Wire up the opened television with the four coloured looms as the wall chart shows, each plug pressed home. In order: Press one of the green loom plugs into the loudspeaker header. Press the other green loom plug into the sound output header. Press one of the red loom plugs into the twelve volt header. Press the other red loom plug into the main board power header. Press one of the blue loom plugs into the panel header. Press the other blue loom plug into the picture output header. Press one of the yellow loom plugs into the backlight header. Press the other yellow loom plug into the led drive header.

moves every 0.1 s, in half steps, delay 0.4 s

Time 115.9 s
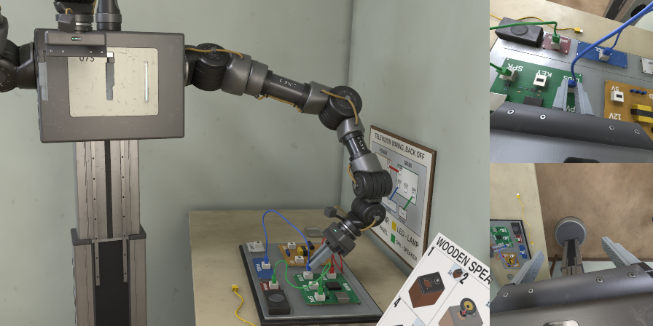C512 R418528514500600500406500465110e356434519 L548645592431571492489500599015e567540622

hold
L499512498
L499516498
L499518498
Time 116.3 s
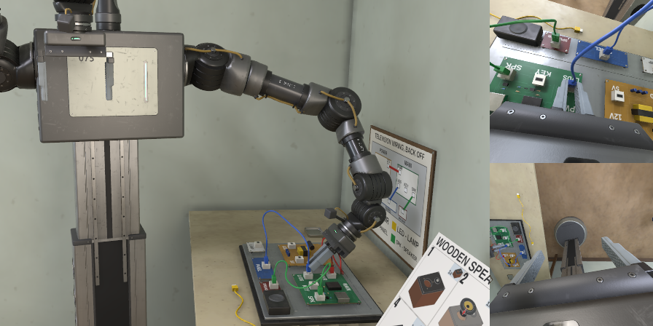C512 R418528514500600500406500465110e356434519 L548646592430571492489500599015e567541622

L499516498
L499514498
hold
hold
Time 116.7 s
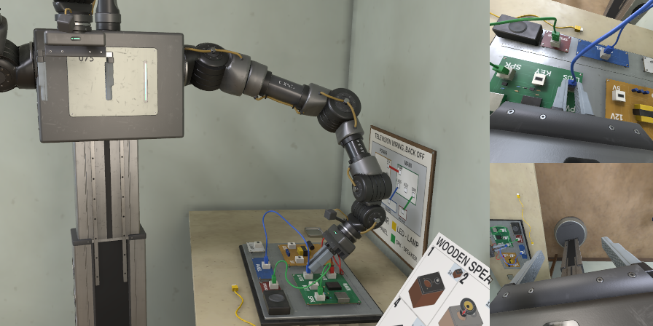C512 R418528514500600500406500465110e356434519 L548647592431571492489500599015e567542621

hold
L499508498
L499502498
L499498498
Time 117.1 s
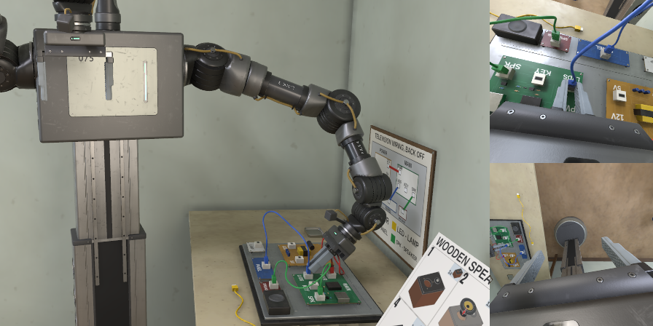C512 R418528514500600500406500465110e356434519 L548647592430571492489500599014e567543620

L499496498500500500500
hold
hold
L497498500500500500500
hold
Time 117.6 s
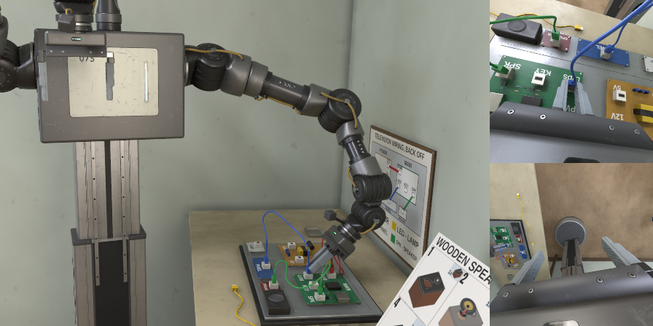C512 R418528514500600500406500465110e356434519 L548647592431572492489500599014e567542621

hold
hold
L498498501500500500515
hold
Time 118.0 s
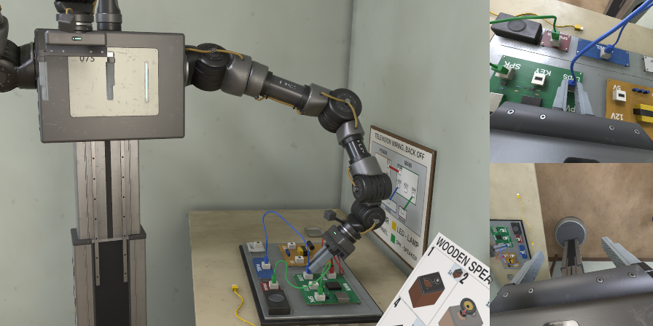C512 R418528514500600500406500465110e356434519 L548647592431572492489500599014e567542621

hold
L500500500
hold
L507486500500500503500
L517468500
L527446500500500500500
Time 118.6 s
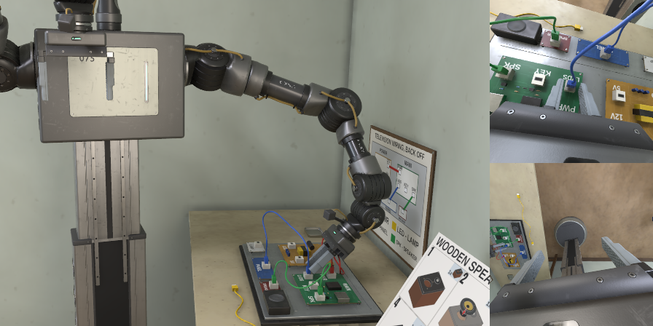C512 R418528514500600500406500465110e356434519 L548647592431572493489500599029e567541622

L530428498499502498500
L518420487498516494500
L499422474498534490500
L473440465498548487500
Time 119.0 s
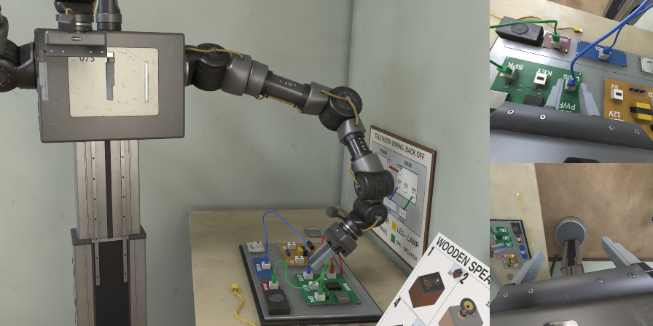C512 R419528514500600500406500465110e356434519 L550644592430571492489500599029e567540622

L452464463498556487500
L435486467499558488500
L427496473499560491500
L419506481501560494500e494510421
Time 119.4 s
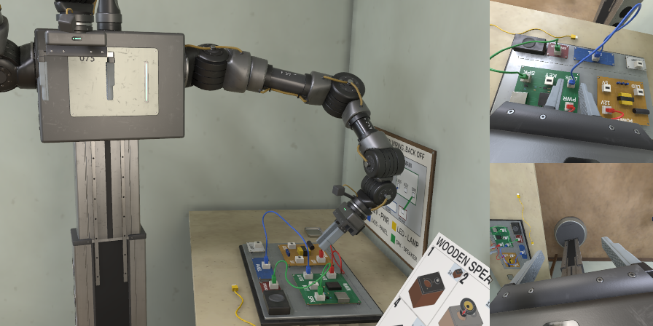C512 R418528514500600500406500465110e356434519 L554630590433574497497501600029e570530624

L416512488502558496500e490512412
L413516495504556499500e482516401
L412520500508556501500e470516384
L412522503510558503500e458520373
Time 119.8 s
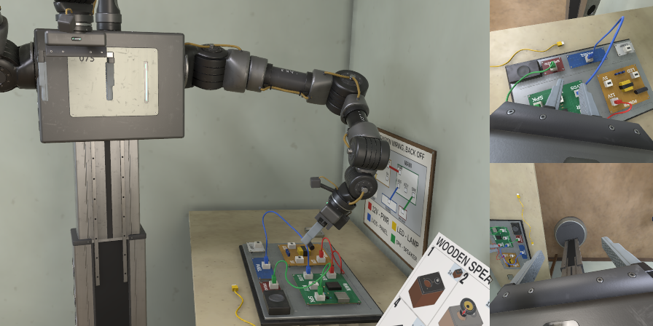C512 R418528514500600500406500465110e356434519 L541623582446580524542501591029e570529613

L411522506509558506500e446534377
L412526510511556509500e429538374
L419532513514552510500e414544377
L435544511512538506500e421552411
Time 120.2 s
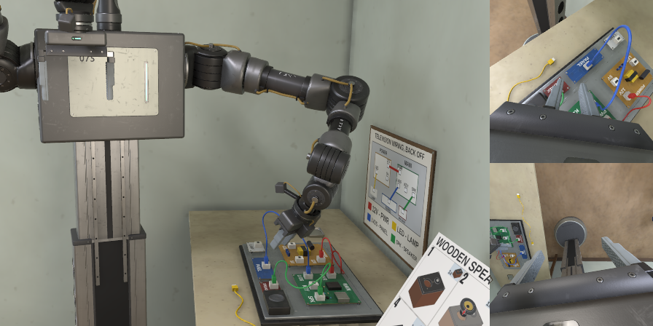C512 R418528514500600500406500465110e356434519 L523627581462580547576498565029e566532592

L452556509508520504500e438556450
L473554507502508503500
L490542502
L498524501
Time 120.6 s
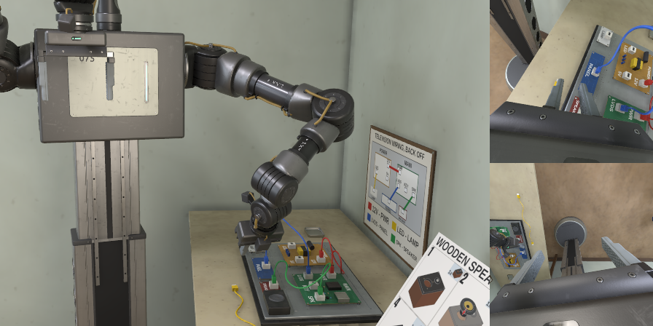C512 R418528514500600500406500465110e356434519 L504633583482573566596499528029e551540565

hold
hold
hold
hold
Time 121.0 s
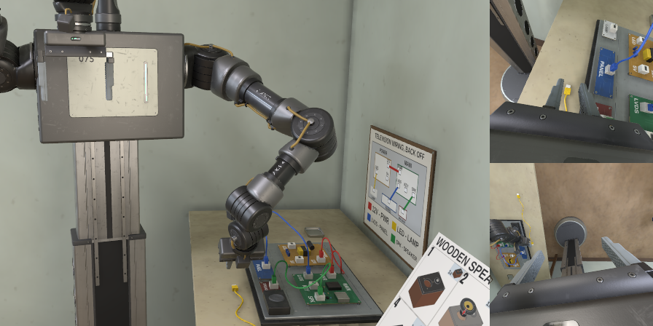C512 R418528514500600500406500465110e356434520 L497644584487571570598500519029e542550558

L501516502500498500500
L501532502500496500500
L500542503
L498544501500498500500
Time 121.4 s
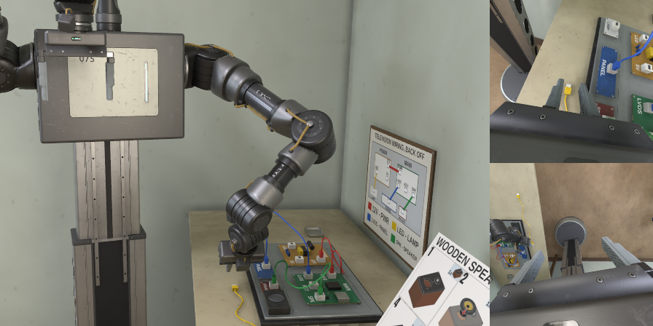C512 R418528514500600500406500465110e356434520 L497645584487571569598500519029e541551558

L498540501
L499532498
L499524498
L500514500
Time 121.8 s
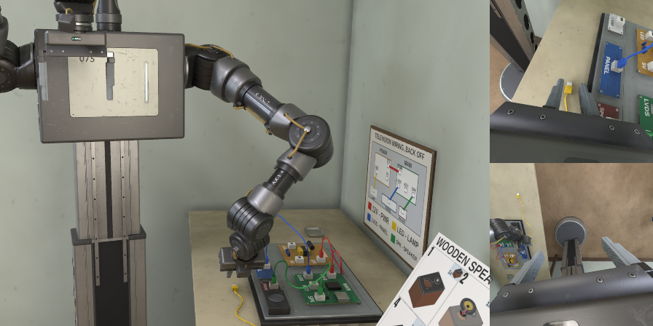C512 R418528514500600500406500465110e356434520 L497650584485571569598500521029e540554559

L500508500
L500504500
hold
L500500500500500500470
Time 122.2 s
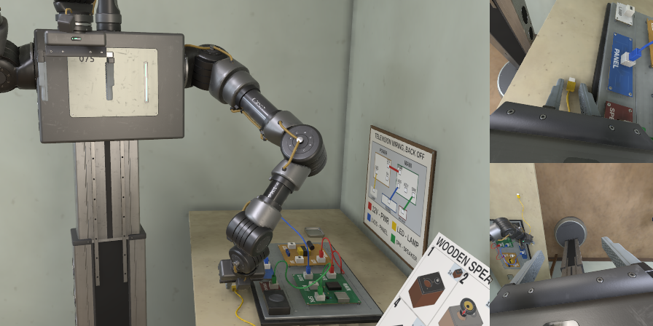C512 R418528514500600500406500465110e356434520 L497658584485570569598500521029e536559559

hold
hold
hold
hold
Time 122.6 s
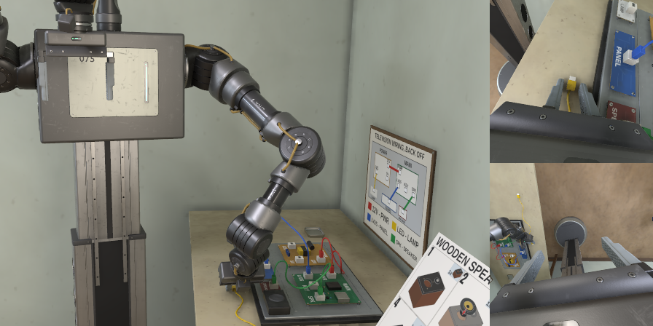C512 R418528514500600500406500465110e356434520 L497659584485571569598500521029e536560559

hold
L498486501
L498470501
L498452501
L497436502e528454498
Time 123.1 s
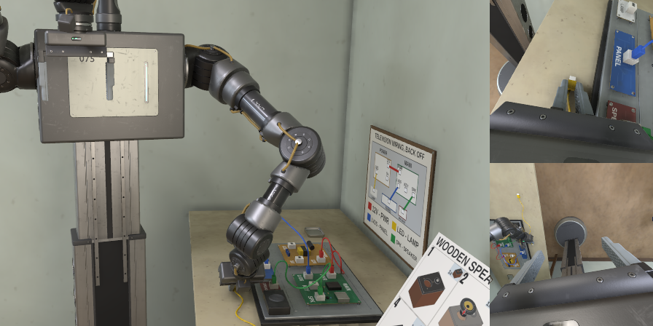C512 R418528514500600500406500465110e356434520 L497659584485571569598500521015e536560559

L487418509
L474408518
L453422538497504510500
L436444555490510521500
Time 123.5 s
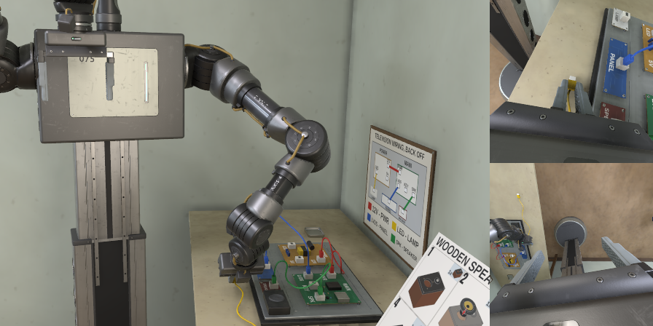C512 R418528514500600500406500465110e356434520 L497651585485571569598500521015e539556559

L430476564481518535500
L435500568472524547500
L442510570467526550500
L448512573463528548500e531532579
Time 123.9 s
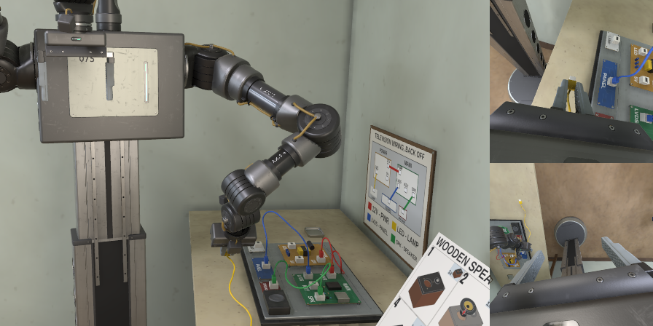C512 R418528514500600500406500465110e356434519 L489634590484572567598505518015e545547561

L459510578460530548500e534528594
L467506582458530544500
L480500583455530541500
L493496581454530539500
